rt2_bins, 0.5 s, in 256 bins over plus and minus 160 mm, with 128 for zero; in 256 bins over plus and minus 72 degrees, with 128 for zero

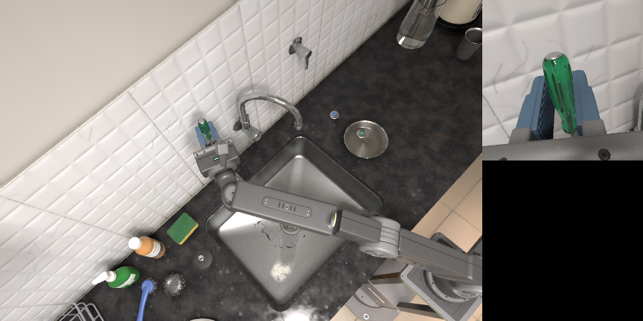R 673 244 1273, 93 -35 13, -35 -94 -2, 21. Camera 290 356 1914, 37 -17 -91, -67 -73 -14

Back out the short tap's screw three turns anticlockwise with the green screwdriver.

0 135 127 122 128 130 126 255
